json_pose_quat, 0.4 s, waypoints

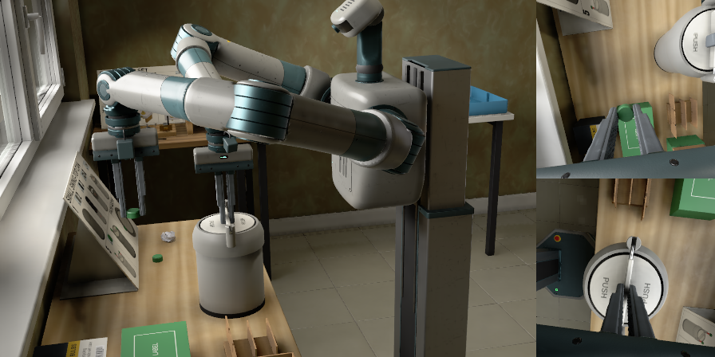R 435 133 220, 0 0 -100, 100 -3 0, 8. L 639 241 299, 0 0 -100, -100 -2 0, 27. Base. Camera 570 1637 804, -15 -94 -31, -99 17 -4
{"right": {"position": [0.435, 0.133, 0.220], "rotation": [0.002, -0.717, -0.697, 0.000], "gripper": 0.008}, "left": {"position": [0.639, 0.241, 0.299], "rotation": [0.001, 0.716, -0.699, -0.001], "gripper": 0.027}, "base": [0.000, 0.000, 0.000]}

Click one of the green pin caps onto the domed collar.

{"right": {"position": [0.434, 0.133, 0.218], "rotation": [0.001, -0.717, -0.697, 0.001], "gripper": 0.052}, "left": {"position": [0.640, 0.241, 0.299], "gripper": 0.000}}
